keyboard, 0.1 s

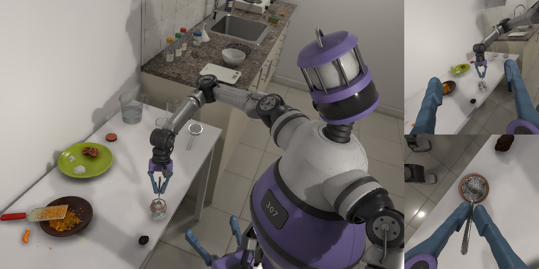R -45 960 875, 2 96 -29, -100 0 -7, 5. L 104 647 481, -39 7 92, 92 -3 39, 100. Camera 1067, 8 61 79, 99 -12 0

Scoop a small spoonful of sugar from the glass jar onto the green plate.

R> r2 w6 k3 x5
